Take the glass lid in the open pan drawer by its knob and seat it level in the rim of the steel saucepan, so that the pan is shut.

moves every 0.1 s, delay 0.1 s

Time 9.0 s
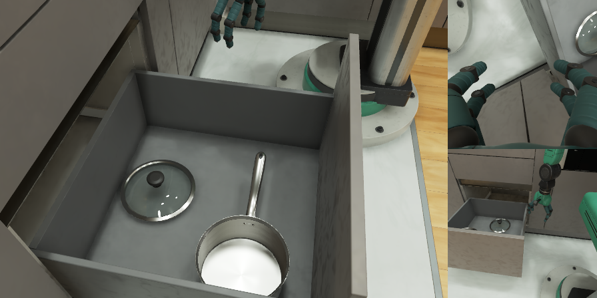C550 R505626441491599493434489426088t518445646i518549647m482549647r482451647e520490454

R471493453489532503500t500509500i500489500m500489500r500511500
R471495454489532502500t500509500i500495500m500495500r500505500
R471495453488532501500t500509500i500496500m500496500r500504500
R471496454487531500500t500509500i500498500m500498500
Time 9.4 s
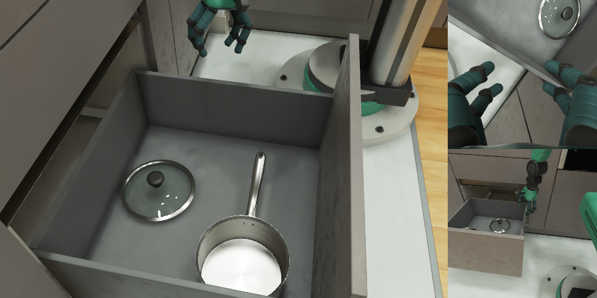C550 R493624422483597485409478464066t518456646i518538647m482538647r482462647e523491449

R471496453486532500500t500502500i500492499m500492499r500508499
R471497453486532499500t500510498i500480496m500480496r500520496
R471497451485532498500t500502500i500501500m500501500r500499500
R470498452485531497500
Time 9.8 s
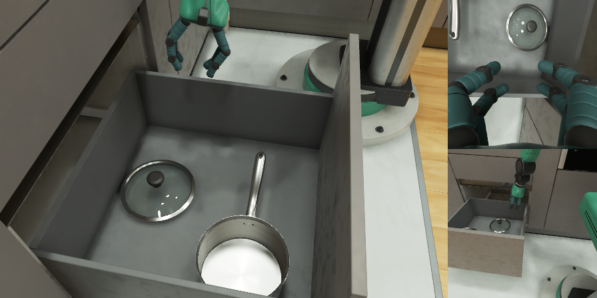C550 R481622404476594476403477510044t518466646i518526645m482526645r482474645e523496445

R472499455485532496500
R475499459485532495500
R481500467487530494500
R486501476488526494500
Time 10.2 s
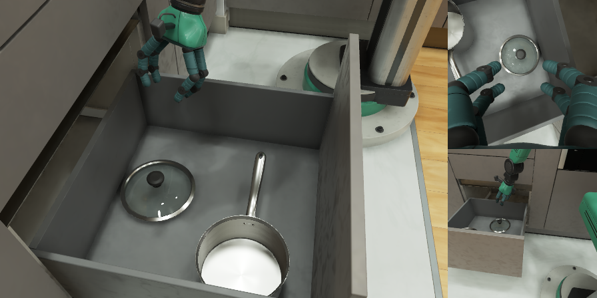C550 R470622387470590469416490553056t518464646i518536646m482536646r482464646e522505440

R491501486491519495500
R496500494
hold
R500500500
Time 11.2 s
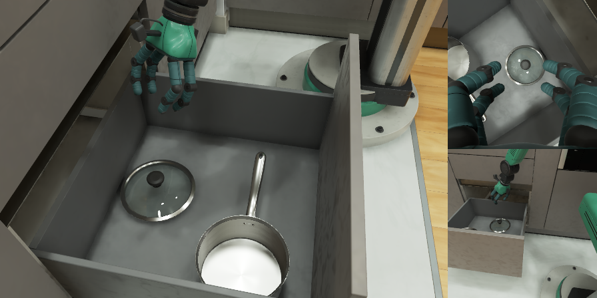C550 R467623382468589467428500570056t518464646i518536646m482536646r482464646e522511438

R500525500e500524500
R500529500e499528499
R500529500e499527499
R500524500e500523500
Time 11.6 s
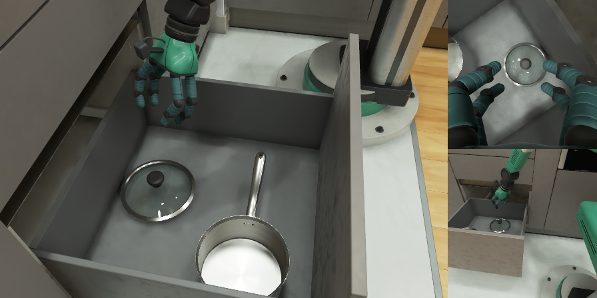C550 R467633382468589467428500570056t518464646i518536646m482536646r482464646e522520438

R500520500e500521500
R500520500e501520501
R500522500e500522500
R500521500e500522500
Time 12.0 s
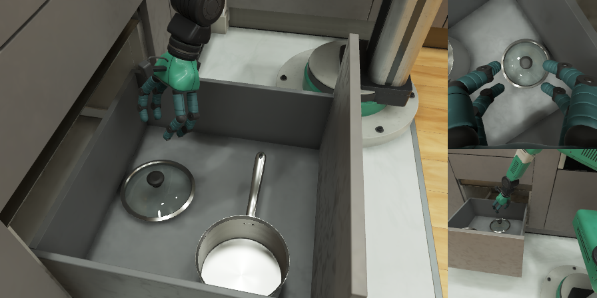C550 R467642382468589467428500570056t518464646i518536646m482536646r482464646e522529438

R500522500e500522500
R500523500e500523500
R500524500e500524500
R500524500e500524500
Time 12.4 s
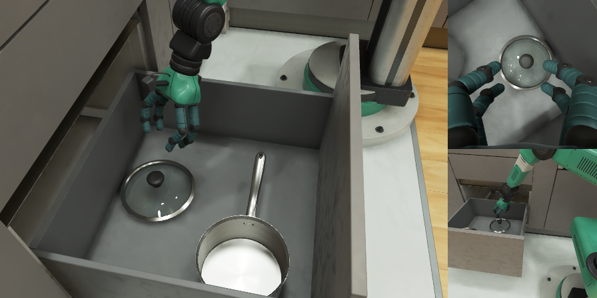C550 R467651382468589467428500570056t518464646i518536646m482536646r482464646e522538438

R500522500e500523500
R500523500e500523500
R500523500e500523500
R500524500e500523500
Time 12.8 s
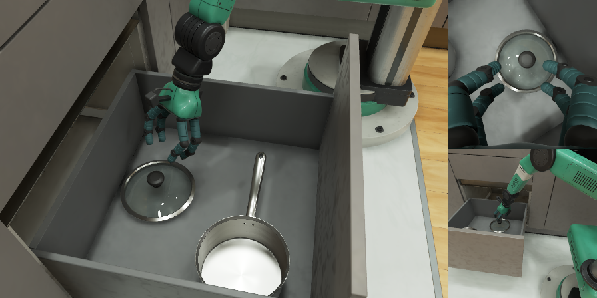C550 R467660382468589467428500570056t518464646i518536646m482536646r482464646e522547438

R500522500e500522500
R500522500e500522500
R500519500e501519501
R500515500e501516501
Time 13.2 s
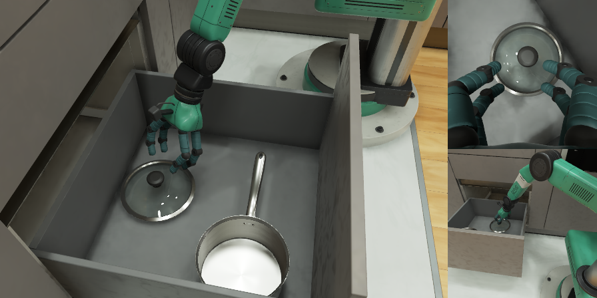C550 R467669382468589467428500570056t518464646i518536646m482536646r482464646e522556438

R500508500e501509501
hold
hold
hold
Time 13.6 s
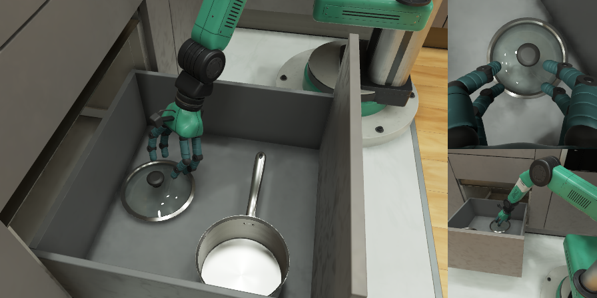C550 R467673382468589467428500570056t518464646i518536646m482536646r482464646e522561438

hold
hold
R496502497499500501500
R491504494498501502500
R484506490498501502500
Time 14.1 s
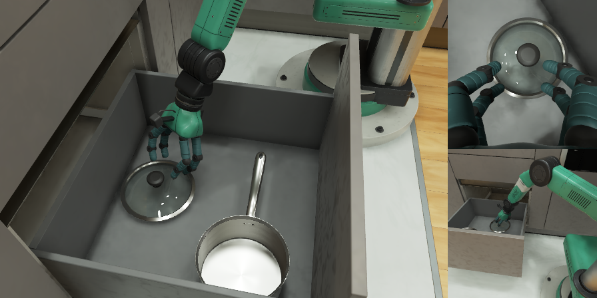C550 R467673382467588467428500570056t518464646i518536646m482536646r482464646e522561438

R480507487497501502500
R479508486497500503500
R482508488497500503500
R488508492497501503500
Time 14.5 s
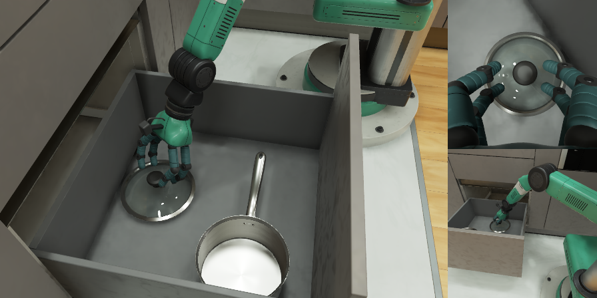C550 R460676377464586464429500571056t518464646i518536646m482536646r482464646e520569437

R493507496t500506500i500494500m500494500r500506500
R498505498498500502500t500512500i500488500m500488500r500512500
R499504499499500501500t500512500i500488500m500488500r500512500
Rt500503499i500496499m500496499r500504499
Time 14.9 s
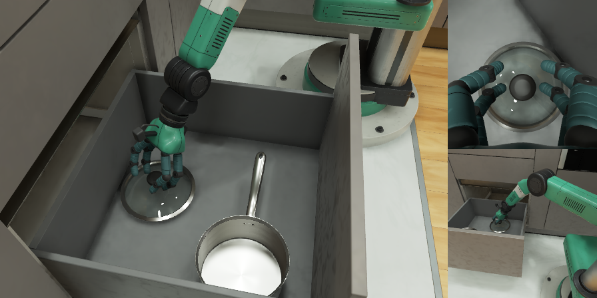C550 R456678374462584462430500571045t518470647i518531646m482531646r482469646e519573437

Rt500511497i500483495m500483495r500517495
Rt500521492i500470487m500469487r500531487
Rt500527488i500463481m500460480r500540480
Rt500515492i500479489m500463482r500537482
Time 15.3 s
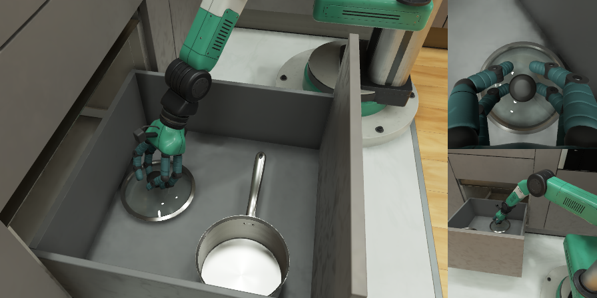C550 R456679374461584462430500571009t518486643i518511641m482524646r482476646e519574437

Rt500487506i500519509m500497501r500503501
Rt500486506i500520509
Ri500518508m500496501r500504501
Rm500494500r500506500
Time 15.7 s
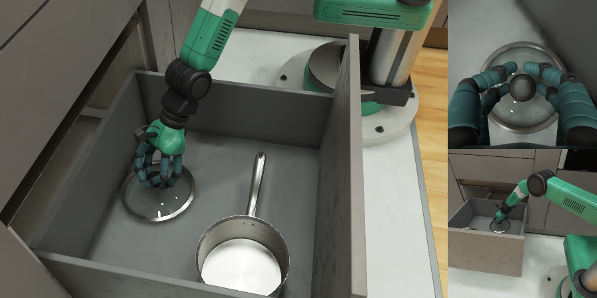C550 R456679374461584461430500571015t518483645i518514644m482525647r482475647e519574437

Rt500500501i500502501
Rm500493499r500507499
R501497500m500492498r500508498
R501490499m500491498r500509498
R503480497500499500500
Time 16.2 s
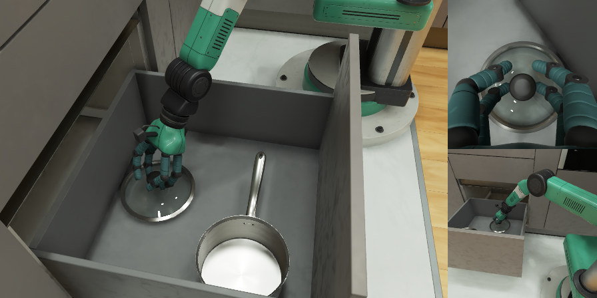C550 R456679375461584462430500571026t518479647i518521647m482525648r482475648e519574437

R505469494m500490498r500510498
R510462489500497500500m500489497r500511497
R516458482500496500500
R524458474500495500500m500488496r500512496
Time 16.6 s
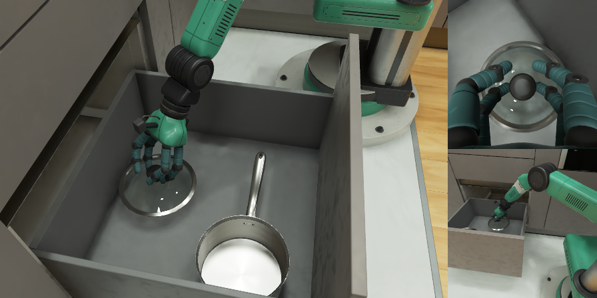C550 R458669372462584461429500570026t518479647i518521647m482525648r482475648e521565437

R529463469500494500500m500487496
R532471465501493500500r500513496
R534477463500492500500m500486495r500514495
R537483461500491500500
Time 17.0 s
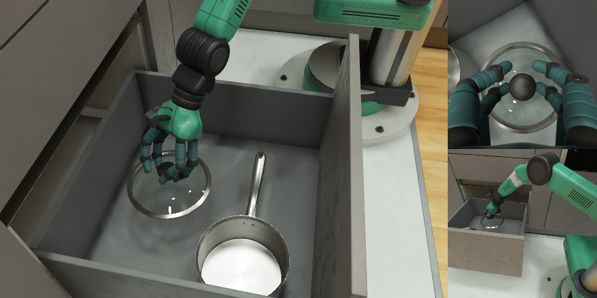C550 R469654361465584458423500564026t518479647i518521647m482525648r482475648e529556434

R538487460500491500500m500485495r500515495
R538493459500492500500m500484495r500515495
R538497459500492500500r500516495
R538500459500492500500m500483494r500516494
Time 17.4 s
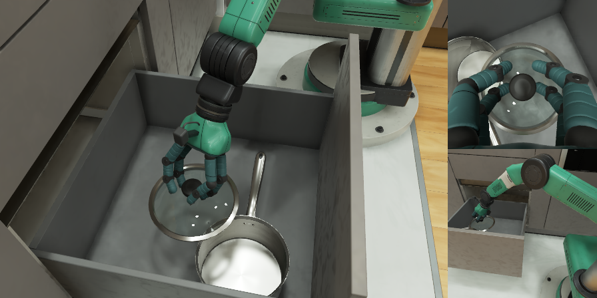C550 R483649345470584455416500555026t518479647i518521647m482524647r482475647e537557428

R538503459500492500500r500517494
R535504462500493500500m500482494
R530506469500494499500m500482494r500518494
R522505476499495499500r500519494
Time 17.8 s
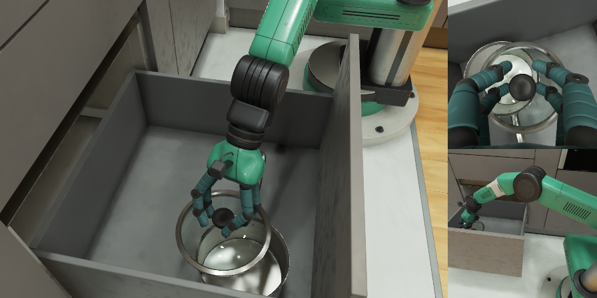C550 R498650329475584452411499546026t518479647i518521647m482524647r482475647e545566420

R516504483499496500500m500481493
R509502489r500520493
R505501495m500480493
Rr500521493
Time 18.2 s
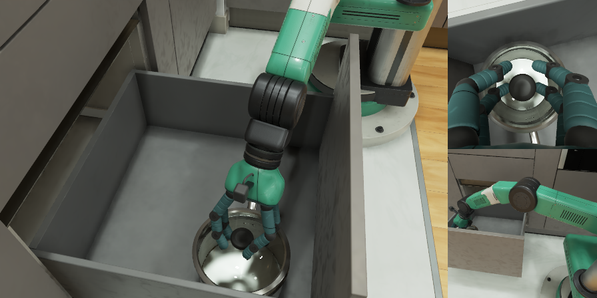C550 R505652321478584450409500541026t518479647i518521647m482524647r482475647e548573417

Rm500479493
Rr500522493
Rm500478492r500523492
hold
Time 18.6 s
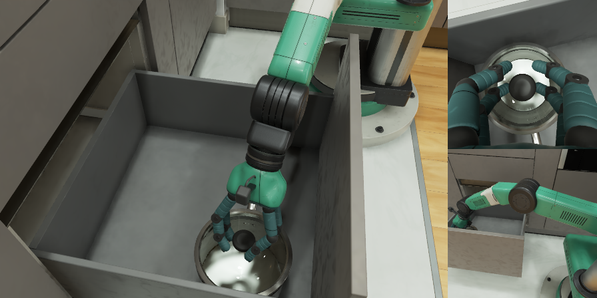C550 R506652321478584450409500541026t518479647i518521647m482524647r482476647e548573417

Rm500477492r500524492
R500501501
R499503501m500477491r500525491
R499505501m500476491
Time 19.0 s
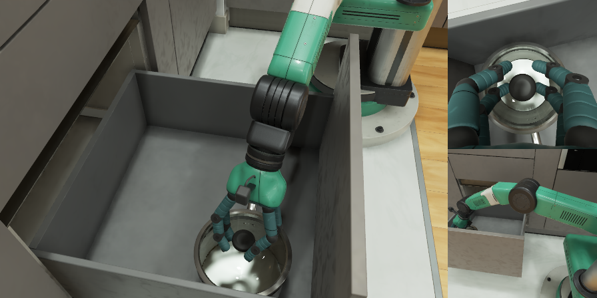C550 R506652321478584450409500541026t518479647i518521647m482524647r482476647e548573417

R500505501
R501505500m500475491r500526491
R501505500r500526490
R500506500m500474490r500527490
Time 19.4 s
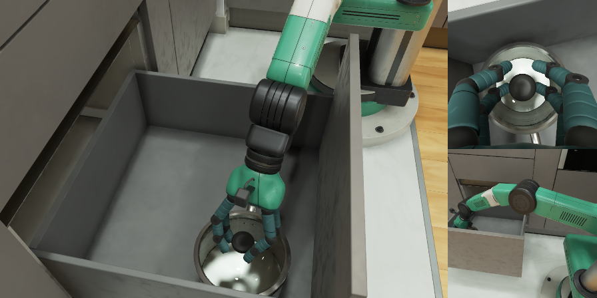C550 R505655321478584450409500541026t518479647i518521647m482524647r482476647e548575417

R500505500
R500505500m500473490
R500505500r500528489
R500506501
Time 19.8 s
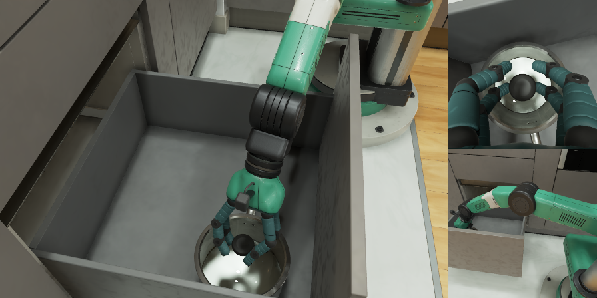C550 R506657321478584450409500541026t518479647i518521647m482524647r482476647e548577416

R500505501m500472489r500529489
R500505501
R500500500m500473489r500528489
hold
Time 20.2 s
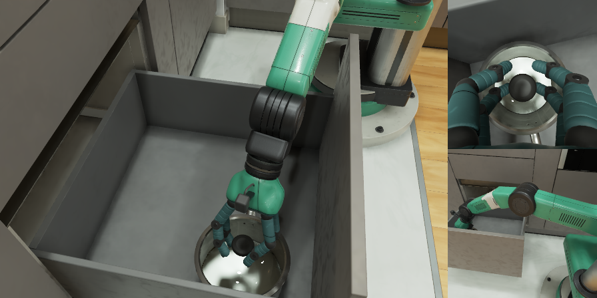C550 R506658321478584450409500541026t518479647i518521647m482523647r482478647e548577416

Rm500472489
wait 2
Rr500528489
Rt500494500i500506500m500477490r500523490
Rt500491500i500508500m500480491r500519491
Ri500507500m500482492r500518492
Rm500483492r500517492
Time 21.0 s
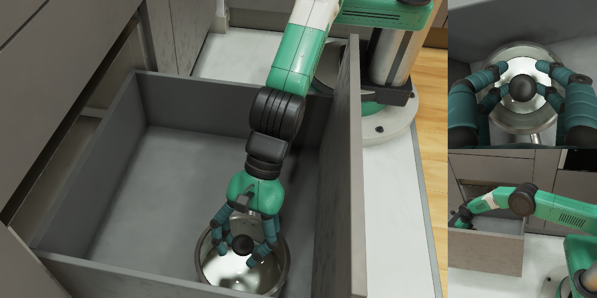C550 R505658321478584450409500541039t518472647i518527647m482523646r482477646e548577416

Rm500484493r500516493
Rm500485494r500515494
R500498500t500496500i500505500m500490496r500509496
R500495500t500486500i500515500m500504499r500496499
R500489501m500508500r500492500
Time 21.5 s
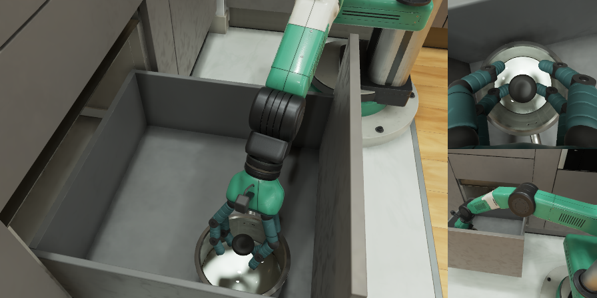C550 R505658321478584450409500541048t518468647i518532647m482523645r482477645e548578416

R501481502m500511500r500489500
R502474505m500512501r500489501
R504468509m500513502r500488502
R506461514m500510502r500490502
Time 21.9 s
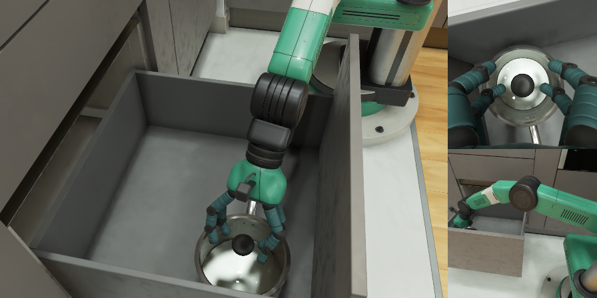C550 R506650322478584450409500541071t518456647i518544647m482536645r482464645e548571417

R508463517m500506501
R508467518
R507476515
R505483512r500499500
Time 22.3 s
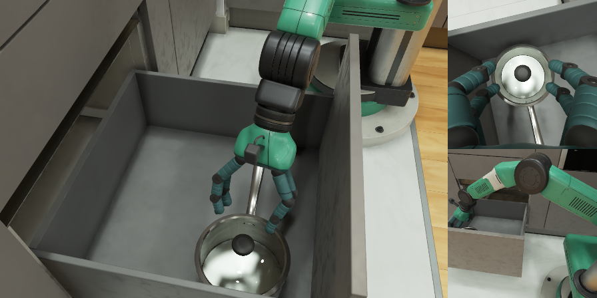C550 R509636328477583450409500541071t518456647i518544647m482544647r482457647e551554422

R503492507
R501497503
hold
hold
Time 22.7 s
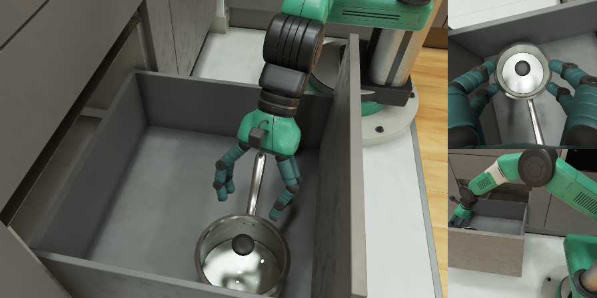C550 R510633331478584450409500541071t518456647i518544647m482544647r482456647e552547424

hold
hold
hold
hold
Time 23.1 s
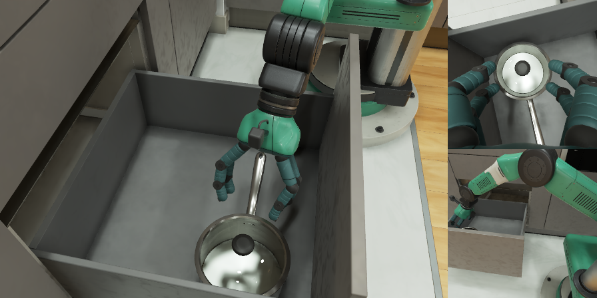C550 R510633331478584450409500541071t518456647i518544647m482544647r482456647e552548424

hold
hold
hold
hold
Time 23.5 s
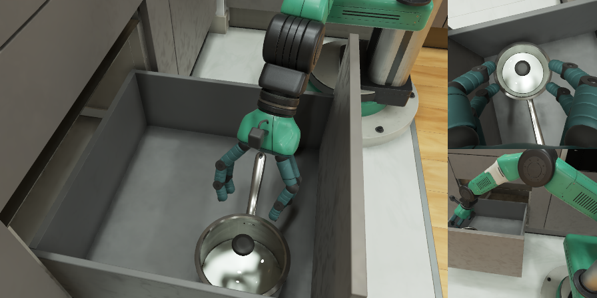C550 R510633331478584450409500541071t518456647i518544647m482544647r482456647e552548424

done
